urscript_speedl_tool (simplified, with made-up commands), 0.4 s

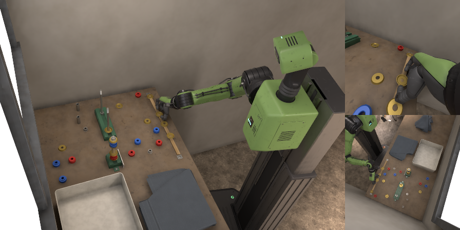R 77 1293 1206, -29 95 -12, -37 0 93, 30, tips 16 16 107, 16 78 108, 6 43 74, -10 40 66. Base. Camera 2109, 8 73 68, 99 -11 0

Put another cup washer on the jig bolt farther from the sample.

speedl(in_tool([-0.006, -0.002, 0.013, 0.02, 0.00, -0.06]), a=5)
rq_move(174)
set_thumb([0.000, 0.000, 0.000])
set_index([0.000, 0.000, 0.000])
set_middle([0.000, 0.000, 0.000])
set_ring([0.000, 0.000, 0.000])
set_base([0.000, 0.000, 0.000])
